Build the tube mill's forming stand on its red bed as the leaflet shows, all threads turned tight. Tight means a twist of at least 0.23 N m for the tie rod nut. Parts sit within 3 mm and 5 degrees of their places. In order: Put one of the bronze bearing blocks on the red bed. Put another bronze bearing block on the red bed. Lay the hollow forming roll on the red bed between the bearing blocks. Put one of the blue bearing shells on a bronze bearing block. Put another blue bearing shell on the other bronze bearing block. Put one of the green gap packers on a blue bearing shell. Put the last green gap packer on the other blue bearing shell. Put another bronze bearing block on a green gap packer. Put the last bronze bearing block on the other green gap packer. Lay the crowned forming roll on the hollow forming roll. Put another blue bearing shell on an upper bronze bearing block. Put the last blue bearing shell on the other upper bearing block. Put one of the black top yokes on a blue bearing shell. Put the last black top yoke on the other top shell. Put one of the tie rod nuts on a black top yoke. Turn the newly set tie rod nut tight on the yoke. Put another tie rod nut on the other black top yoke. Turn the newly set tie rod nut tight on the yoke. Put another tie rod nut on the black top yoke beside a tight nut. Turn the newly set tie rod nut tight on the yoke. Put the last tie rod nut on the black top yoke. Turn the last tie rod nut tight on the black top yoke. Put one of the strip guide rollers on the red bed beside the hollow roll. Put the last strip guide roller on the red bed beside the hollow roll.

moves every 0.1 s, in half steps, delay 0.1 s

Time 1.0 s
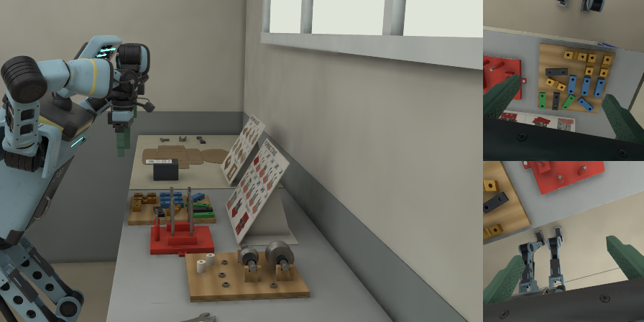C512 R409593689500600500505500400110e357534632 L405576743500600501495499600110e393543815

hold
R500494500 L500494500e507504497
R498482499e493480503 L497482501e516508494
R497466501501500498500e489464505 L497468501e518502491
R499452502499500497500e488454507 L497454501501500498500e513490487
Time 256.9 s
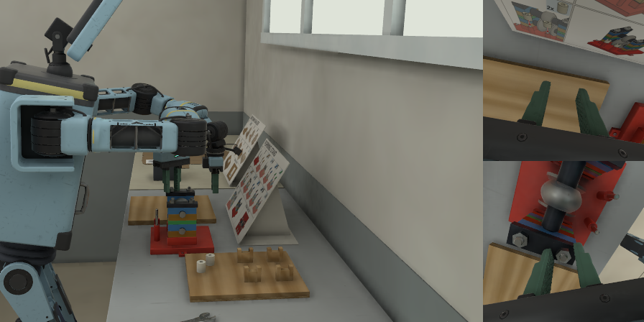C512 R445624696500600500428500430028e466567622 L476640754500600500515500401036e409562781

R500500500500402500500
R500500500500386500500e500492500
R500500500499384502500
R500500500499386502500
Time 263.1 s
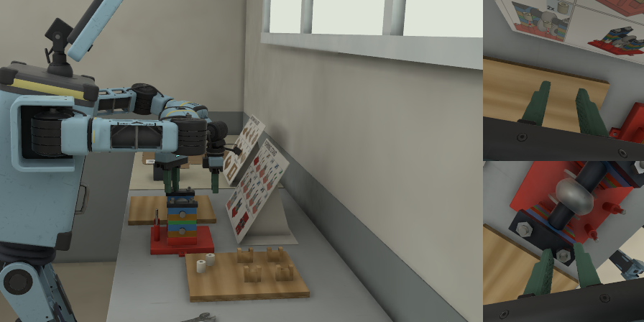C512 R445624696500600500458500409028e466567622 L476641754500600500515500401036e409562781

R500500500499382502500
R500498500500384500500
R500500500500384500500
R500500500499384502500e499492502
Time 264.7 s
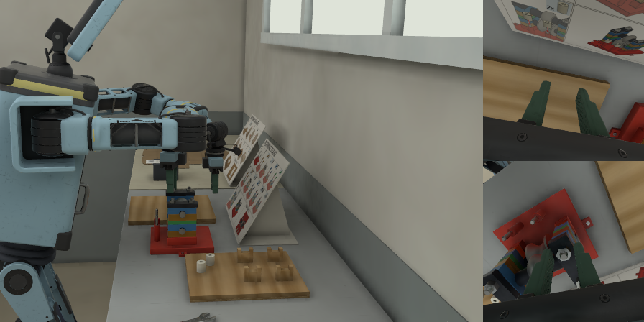C512 R445624696500600500501500600028e466565622 L476641754500600500515500401036e409562781

R500500500499384502500e500496500
R500500500499386502500
R502500501500394500500
R500500500500412500479
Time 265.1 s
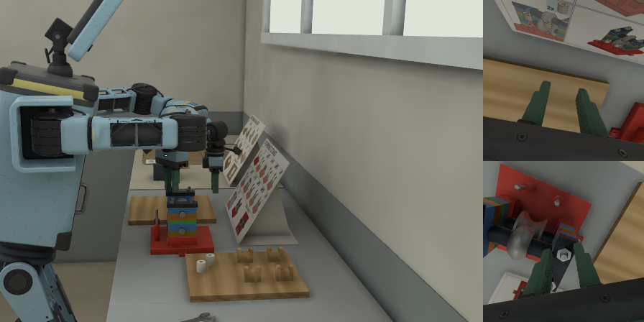C512 R445624696500600500423500564028e466565622 L476640754500600500515500401036e409562781

R500500500500448500500
hold
hold
R501500498500510500500
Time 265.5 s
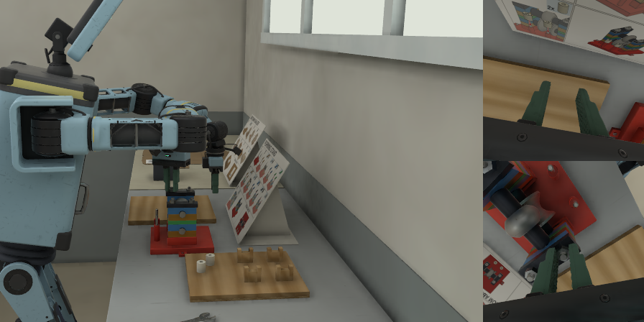C512 R445624696500600500404500526016e466565622 L476640754500600500515500401036e409562781

R501500498500550500500e500494500
R501500498500594500500
R501500498501614498500
R501500498501616498500e500498500
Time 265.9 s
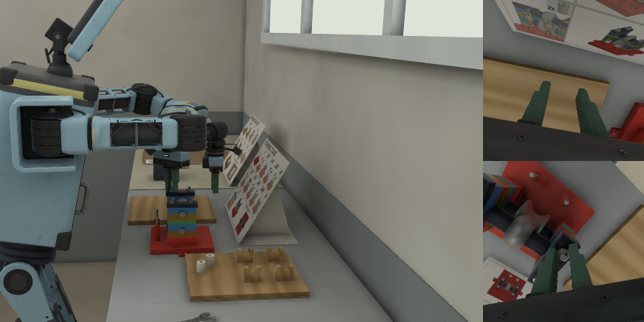C512 R445624696500600500420500560016e466565622 L476640754500600500515500401036e409562781

R501500498501614498500
R501500498500616500500
R501500498500618500500e499498502
R501500498501618498500
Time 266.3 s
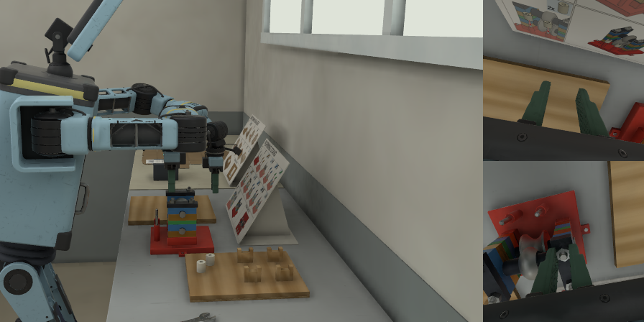C512 R445624696500600500495500600016e466565622 L476640754500600500515500401036e409562781

R501500498501616498500
R501500498501616498500
R501500498500616500500e499498502
R501500498500616500500
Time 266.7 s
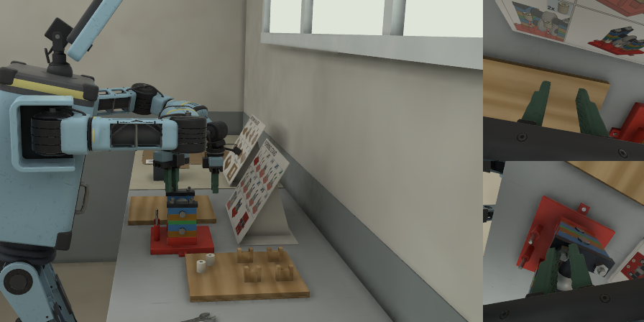C512 R445624696500600500575500566016e466566622 L476641754500600500515500401036e409562781

R501500498501616498500
R501500498501618498500e502500501
R501500498501616498500
R501500498501616498500
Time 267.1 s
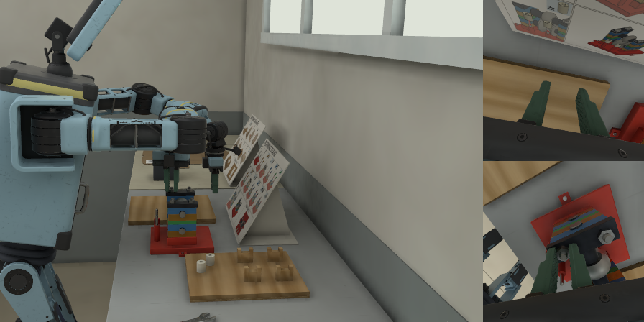C512 R445624696500600500599500484016e466566622 L476641754500600500514500401036e409562781

R501500498501616498500e499498502
R501500498500608500500
R501500498500570500500
R501500498500532500500
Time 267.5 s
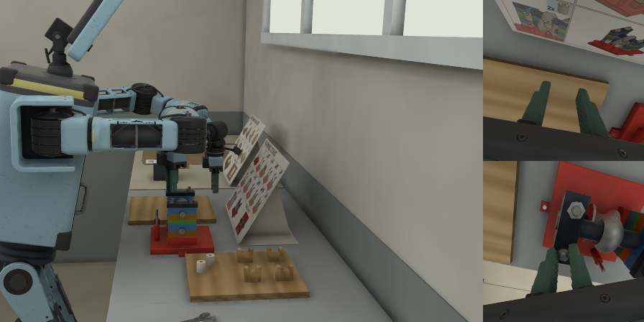C512 R445624696500600500551500414016e466566622 L476640754500600500515500401036e409562781

R501500498500532500500
R501500498501548498500
R501500498499552497500
R501500498500546500500
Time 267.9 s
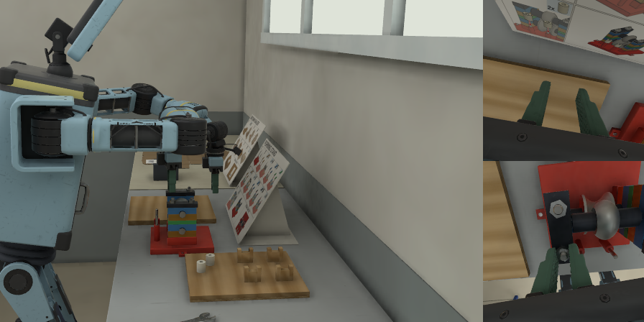C512 R445624696500600500523501403016e466567621 L476641754500600500515500401036e409562781

R501500498500538500500e500494500
R501500498500536500500
R501500498498534499500
R501500498498532499500
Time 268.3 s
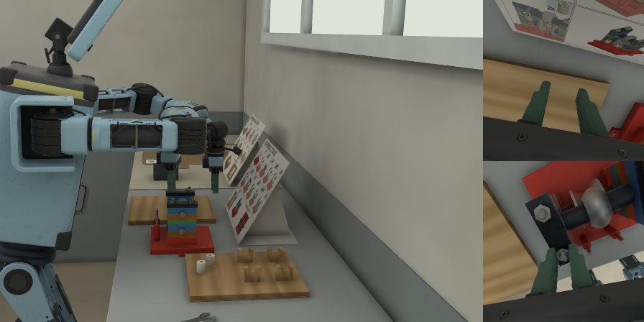C512 R445624696500600500493500400016e466566621 L476640754500600500515500401036e409562781

R501500498500522500500
hold
hold
R500500500500502500512
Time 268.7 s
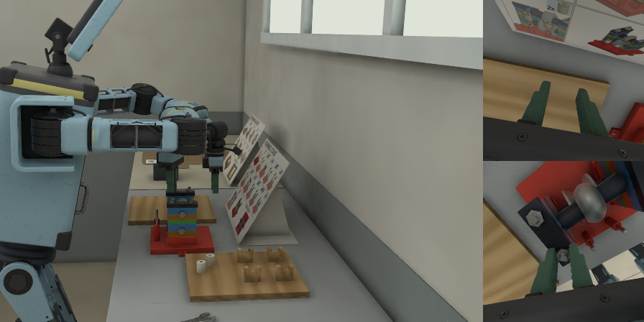C512 R445624696500600500479500402017e466567621 L476641754500600500515500401036e409562781

hold
hold
hold
R500496500
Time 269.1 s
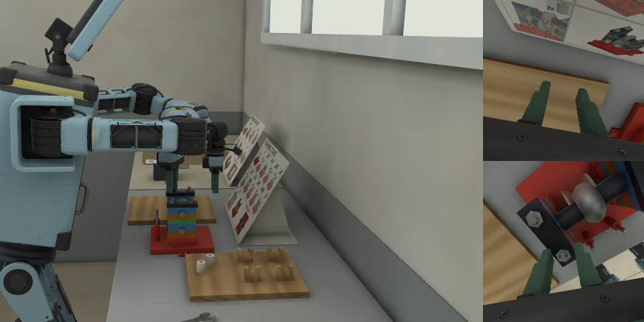C512 R445624696500600500478500402029e466567621 L476640754500600500514500401036e409562781

R501474498
R503450492500498500509
R517440468500496500500
R534448438500494500500
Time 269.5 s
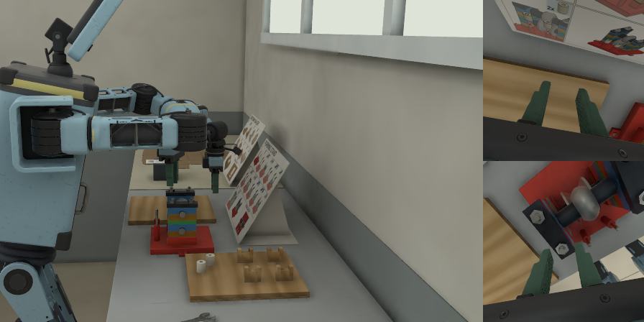C512 R446617694500600500479500402037e466564621 L476640754500600500514500401036e409562781

R546476416500490500500e509484410
R551506404499488502500e507500399
R554520401499488502500e500510395
R552524400497490501500
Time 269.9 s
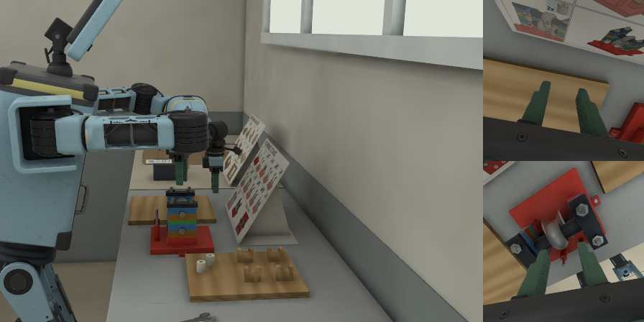C512 R456614675500600501486501401038e468560602 L476641754500600500515500401036e409562781

R554518401498490499500
R552522400500488500500
R552524400500488500500
R552526403497490501500
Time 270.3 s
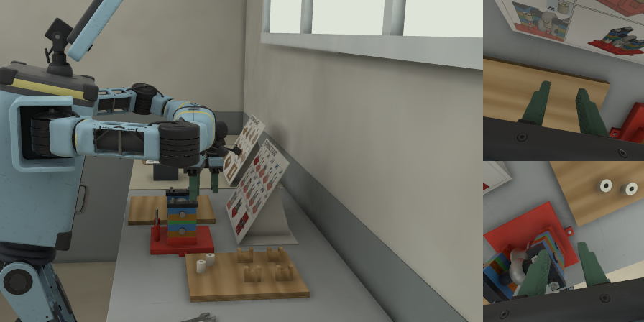C512 R468619654500600501495501400038e465564579 L476641754500600500515500401036e409562781

R549542408497490501500e468512426
R543560418500490500500
R532580437500492500500
R522592457
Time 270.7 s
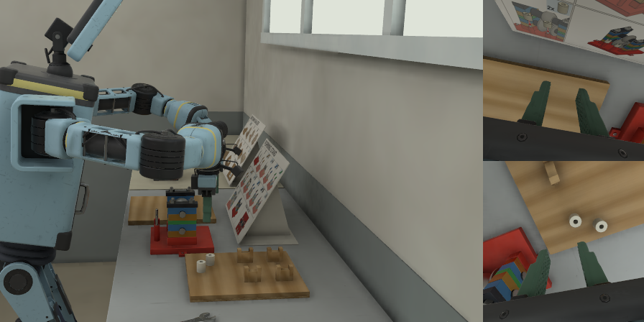C512 R478629635500600501503501400038e458568562 L476640754500600500515500401036e409562781

R513584477498498499500
R504562493
R500534500
hold
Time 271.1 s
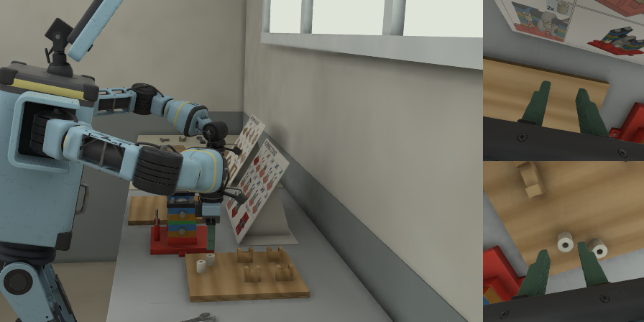C512 R480646631500600500504500400038e456575559 L476641754500600500515500401036e409562781

R500500500
hold
R500502500
R499516497
R499530494e499506502
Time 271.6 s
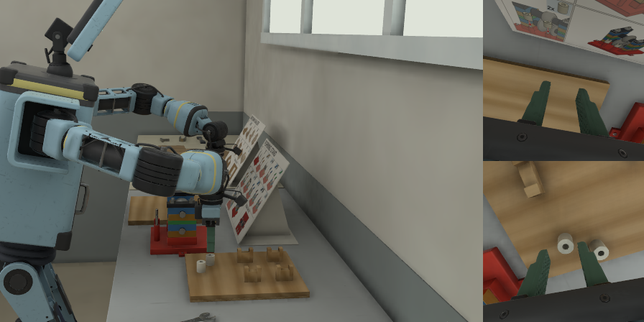C512 R481647631500600500504500400038e456576559 L476640754500600500515500401036e409562781

R498534496e501508503
R501530498e501510506
R500520500
hold
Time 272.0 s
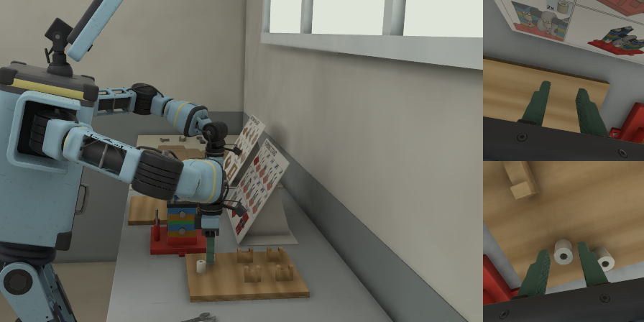C512 R480654630500600500504500400038e456578560 L476641754500600500514500401036e409562781

hold
R498500499500500500474
hold
R500500500
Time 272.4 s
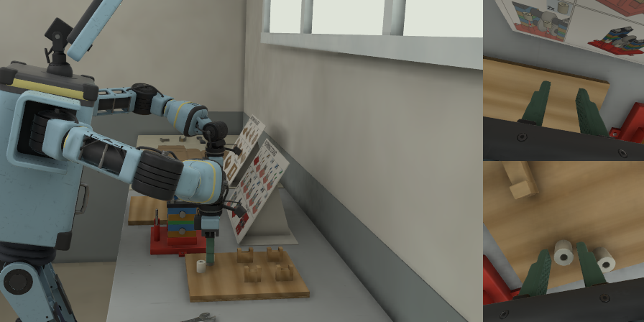C512 R480654630500600500504500400028e455578560 L476640754500600500515500401036e409562781

hold
hold
hold
R493478503
R479458506
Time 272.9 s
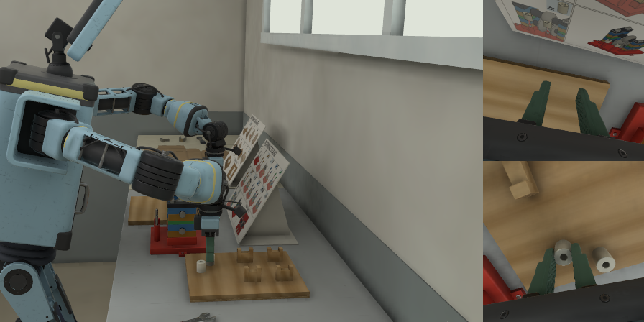C512 R480653630500600500504500400021e455578560 L476641754500600500515500401036e409562781

R446454512500498500500
R415460520500496500500
R400462525500494500500
R399464526e508490510
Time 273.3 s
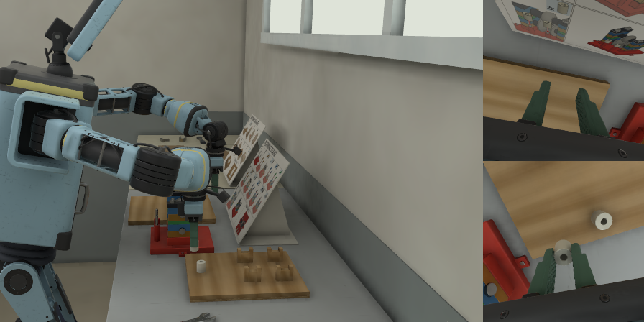C512 R466644633501600500506500400021e455576558 L476640754500600500515500401036e409562781

R401462530499496502500e517488525
R404460537501494503500e524492540
R411460551501494503500e533496565
R423460569500496500500e543494594
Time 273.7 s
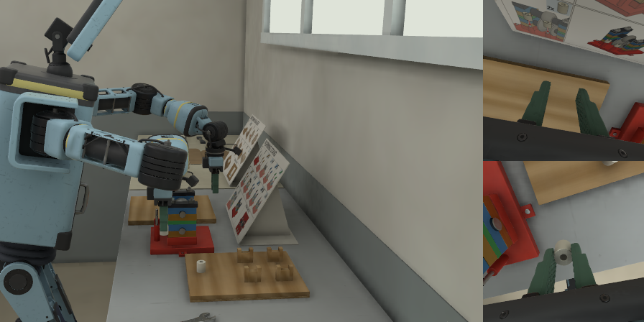C512 R444635640500600500510500401021e458574563 L476641754500600500515500401036e409562781

R451462588500496500500
R478466598
R499472600502496501500
R509480592
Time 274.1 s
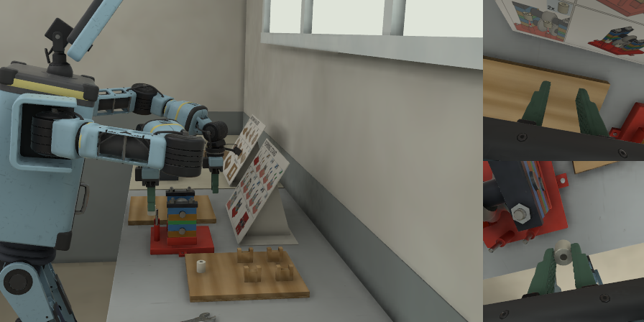C512 R435627659500600500513500401021e466572586 L476641754500600500515500401036e409562781

R510498562500498500500
R505516532
R501516513
hold
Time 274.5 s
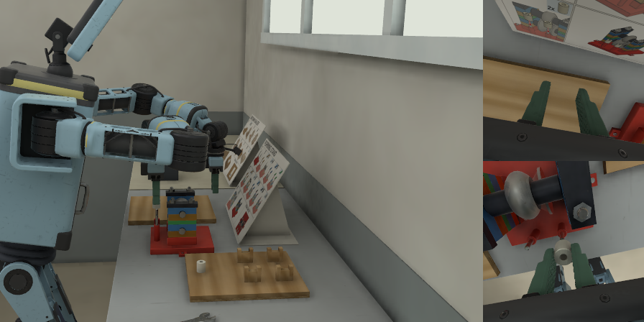C512 R436627671500600499514499401021e468572601 L476641754500600500515500401036e409562781

hold
hold
R502512501
R502524501
R500526500
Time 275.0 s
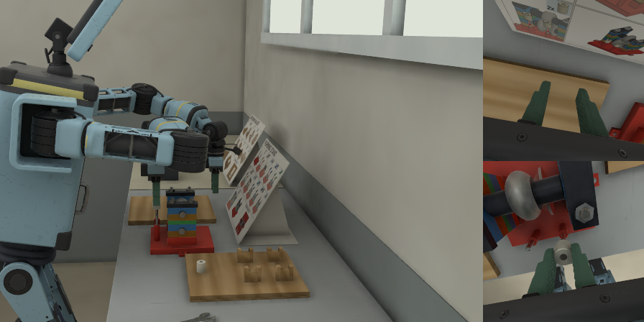C512 R437629671500600500514500401021e468573601 L476640754500600500514500401036e409562781

R500524500
R500522500
R500520500e498504499
hold
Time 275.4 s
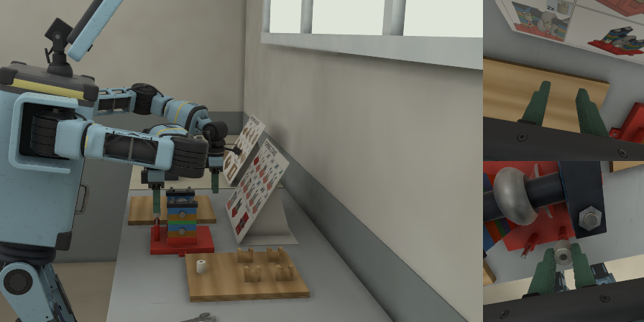C512 R436634672500600500514500401021e467577601 L476640754500600500515500401036e409562781

R502502501
hold
R500500500
R500502500501498498500
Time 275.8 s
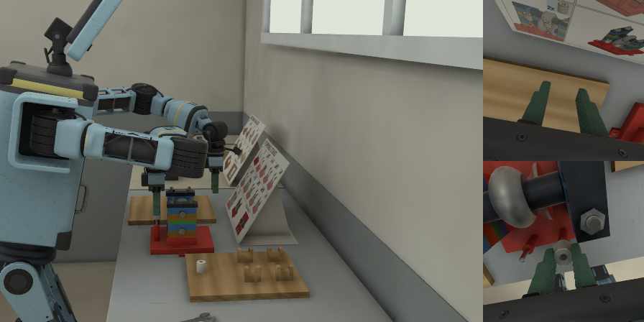C512 R437636672500600500514500401021e467577601 L476641754500600500515500401036e409562781

R500512500
R500524500500500500500
R501528498
R501524498
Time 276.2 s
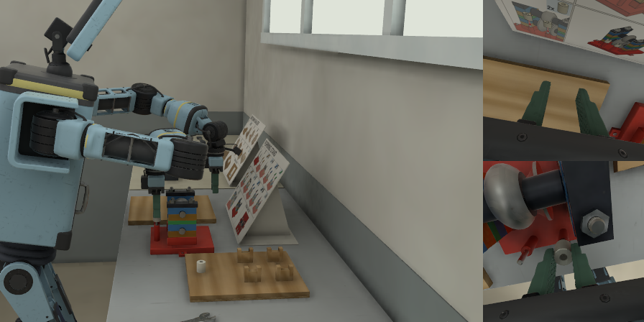C512 R437638672500600500515500401021e467578601 L476640754500600500515500401036e409562781

R500514500
hold
hold
hold
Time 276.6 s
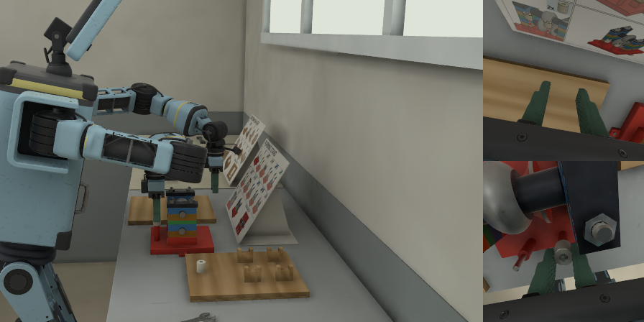C512 R437641671500600500515500401021e467579601 L476640754500600500515500401036e409562781

R500508500500500500511
hold
hold
hold
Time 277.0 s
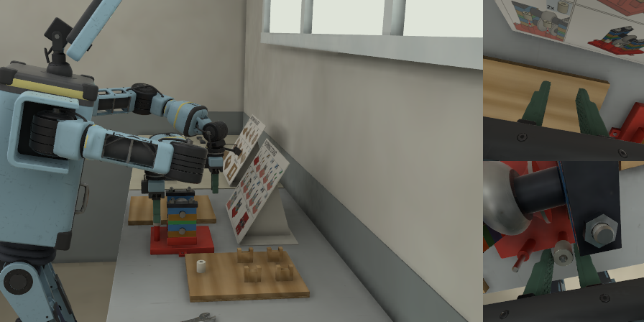C512 R437641671500600500515500401032e467580601 L476641754500600500514500401036e409562781

R500494500
R501470496
R501450484500496500506
R504458447500480500500
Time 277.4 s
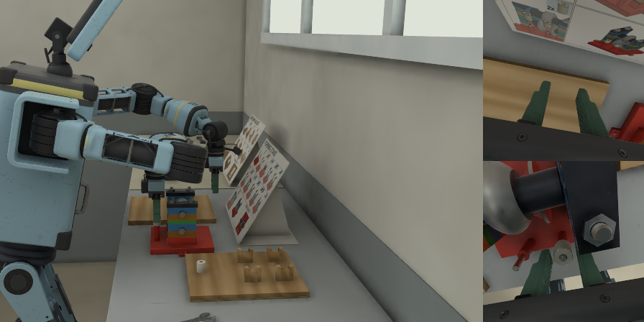C512 R437639671500600500515500401032e467579600 L476640754500600500515500401036e409562781

R509480407499466502500
R526500388499458502500e480480374
R544512390499454502500e466482370
R564516401499452502500e457486380
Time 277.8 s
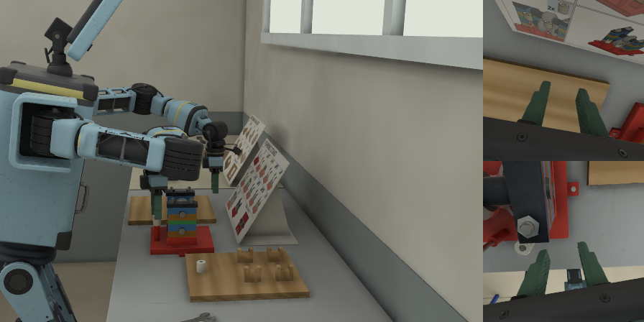C512 R440634654500600500537500407038e465573581 L476640754500600500515500401036e409562781

R577516409500452500500e453486394
R584518414497452501500
R589516417497452501500
R590514423500452500500
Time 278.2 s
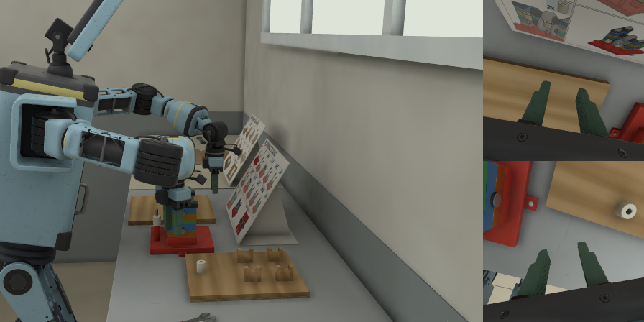C512 R456637633500600500568500426038e455571557 L476641754500600500515500401036e409562782

R584518428500456500500
R558530449498468499500
R533540472498482499500
R512528489498492499500
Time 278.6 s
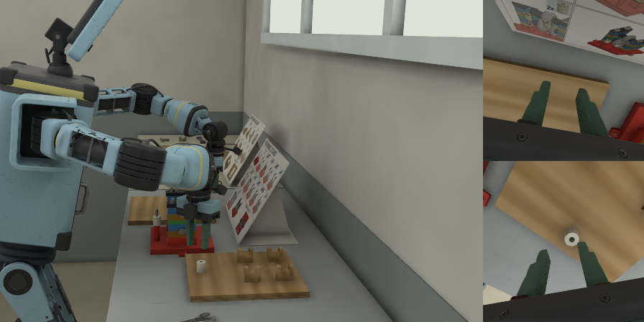C512 R473642619500600500587500451038e448571548 L476640754500600500515500401036e409562781

hold
hold
R500500500500500500500
hold
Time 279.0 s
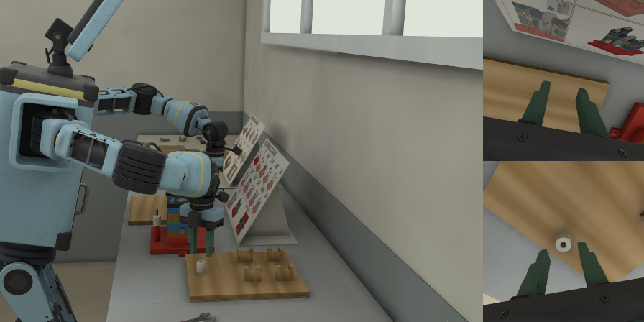C512 R475645617500600500589500454038e448572548 L476640754500600500515500401036e409562781

hold
R501516503
R501534506
R501540503e506510509
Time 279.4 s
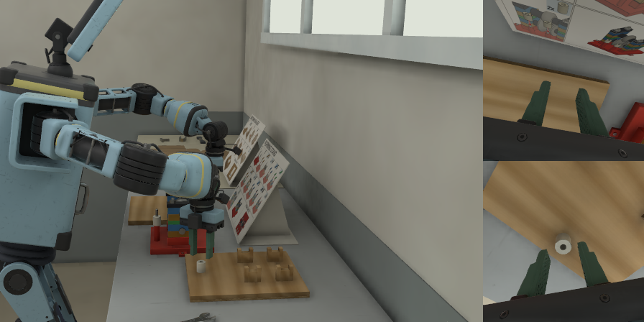C512 R475648618500600500589500454038e448572548 L476640754500600500515500401036e409562781

R502534501e504506508
R500520500
hold
hold
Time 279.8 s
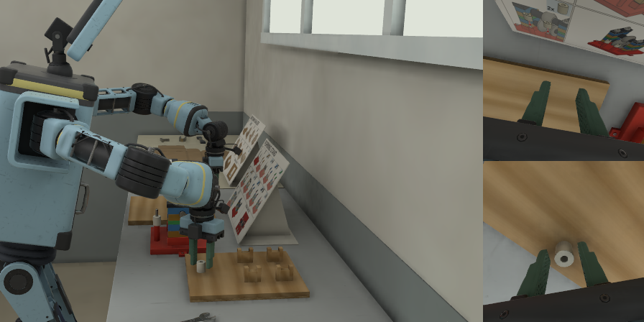C512 R475654618500600500589500454038e449574550 L476640754500600500514500401036e409562781

R500500500500500500474
hold
hold
hold
hold
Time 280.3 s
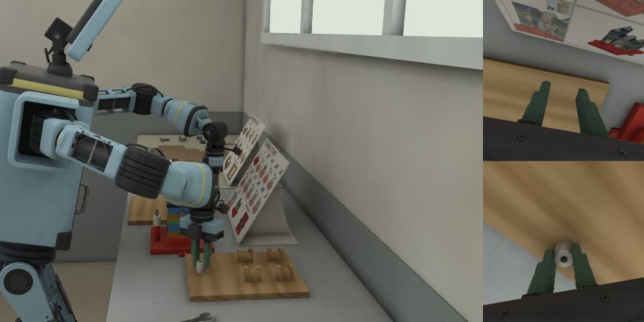C512 R475654618500600500589500454022e449574550 L476641754500600500514500401036e409562781

hold
R492478504500502500500
R481458514500508500500
R452456536500518500500
R425464556500528500500
